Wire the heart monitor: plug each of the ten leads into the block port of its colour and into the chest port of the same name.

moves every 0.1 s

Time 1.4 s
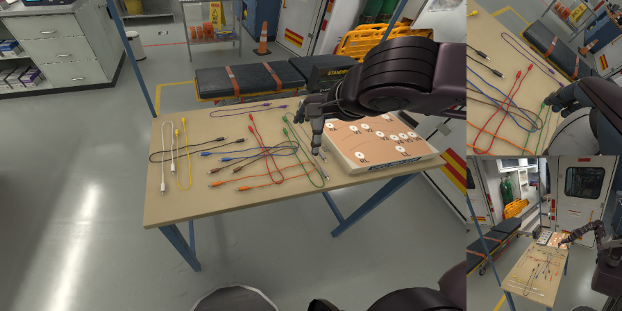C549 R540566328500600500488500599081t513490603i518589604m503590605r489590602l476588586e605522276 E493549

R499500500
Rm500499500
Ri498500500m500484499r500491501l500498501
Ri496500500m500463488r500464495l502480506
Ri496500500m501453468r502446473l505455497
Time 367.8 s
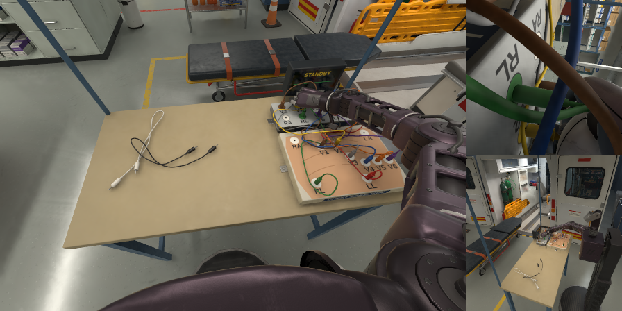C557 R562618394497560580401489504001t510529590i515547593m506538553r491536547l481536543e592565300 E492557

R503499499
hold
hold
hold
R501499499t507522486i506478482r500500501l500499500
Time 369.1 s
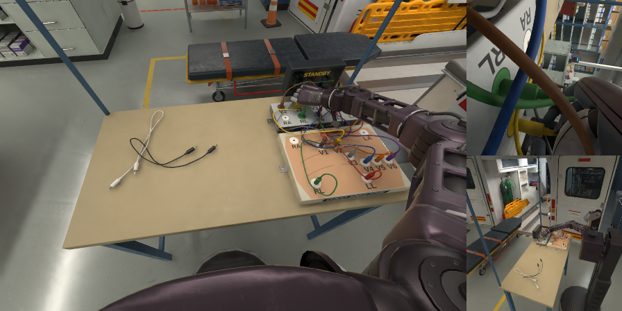C557 R563615394497560580401490504010t515524591i515556591m506537562r492534555l482533550e593563300 E492557

Ri500499500
hold
Rt500502499i500497499
Rt501509496i502491496m500500498r500500499l500501499
R499498499500500498500t500504498i501495498m499500500r500499500l500501500
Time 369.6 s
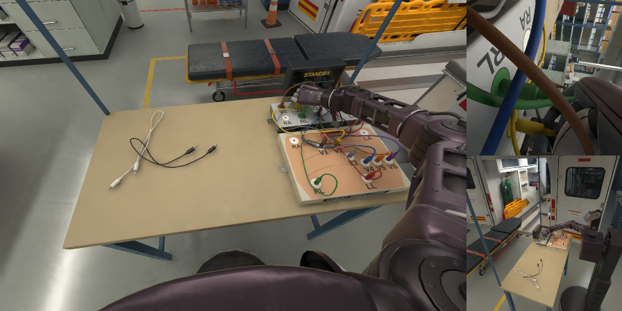C557 R562615394497560580401490504002t515529589i515550590m506537561r492534555l482533549e593563300 E492557

R498496499502500495500t501509496i502491496m500500498r500500498l500500499
R497494499503500493500t499496502i499503502m500500501r500500501l500500501
R496493499504499493500t499495502i498504502
R497493499503500495500i498505502
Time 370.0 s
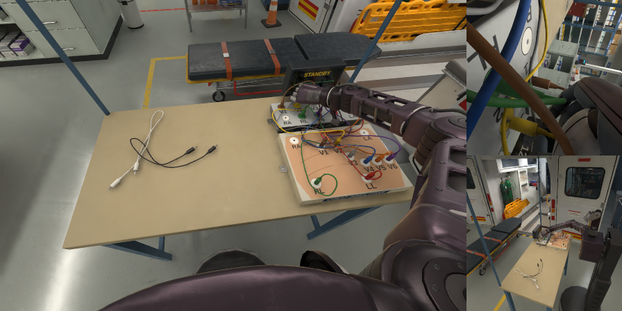C557 R562613394502556583400498504006t514526590i515553592m505536562r492534555l482533550e594561299 E492557

R498496499501500497500t500498501i500502501
hold
Rt500501500
Ri500499499
Rt500505500i500494500
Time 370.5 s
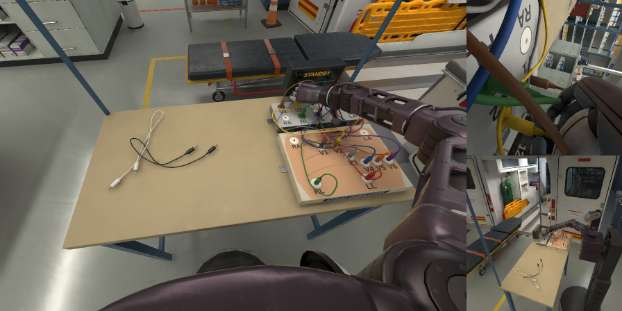C557 R562613394503556583400499504007t514525591i515554592m505536562r492534555l482533550e594559299 E492557

hold
R499500499t500503500i501495500
Rt500502500i501494500
R499500499i501494499
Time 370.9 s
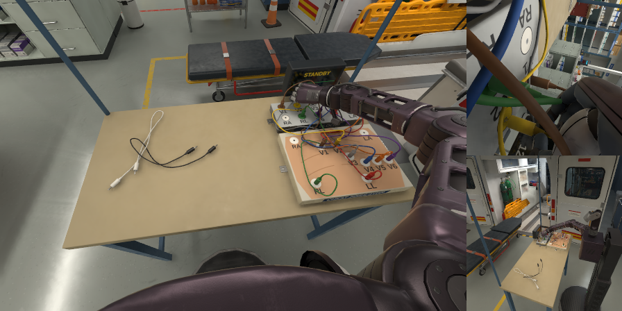C557 R562613394503556583400499504000t514530591i516546592m505536562r492534555l482533550e594560299 E492557

R499500499t500503500i500495499
R499501499t500502498i500496498
R499502499t501510495i502490494m500500498r500500498l500500498
R500504499t503515490i504485489m500500497
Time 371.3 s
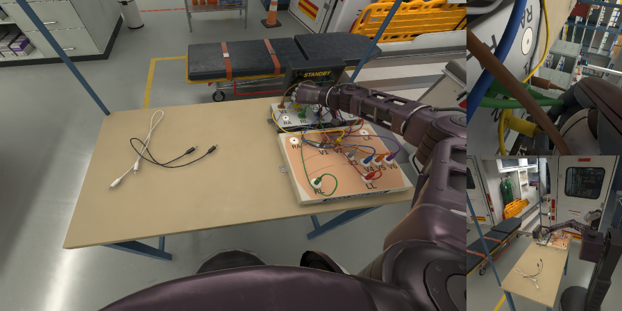C557 R562613395503556583400499504000t514530590i516544592m506536561r492534554l482533549e594560299 E492557

R500507499t503517490i504484488r500500497l501500498
R501510500m500500497l501501498
R501513500r500500498
R502515500m500500497r500500498l500500498
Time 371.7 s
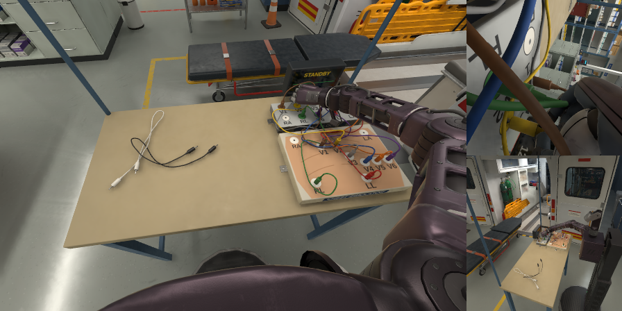C557 R562614395503555583400499504000t513531590i516545592m506537558r492534552l482534547e594561301 E492557

Rr500500498l500500498
hold
Rm500500498r500500498l500500498
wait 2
R499504500492499499500t503513492i503486490m500500499
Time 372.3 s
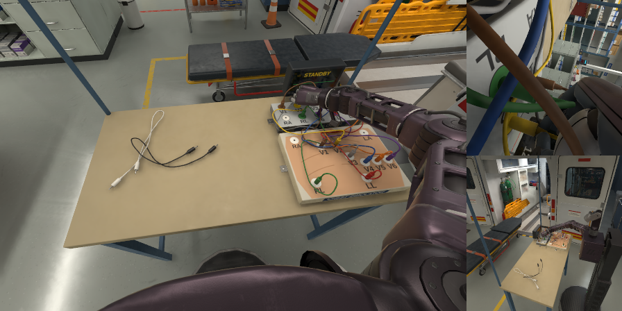C557 R562615396503556583400499504000t513531590i516545592m506537555r492534549l482534544e594562301 E492557

R498499500484499499500t502502498i501498496m500500502r500500502l500500501
R499498500479500500500t501490501i499512499m500500504r500499503l500499503
R499496499480500500500t500485502i498518500m500500505r500500506l500499506
R499485493487500500500t500484502i498518501m500500505r500501504
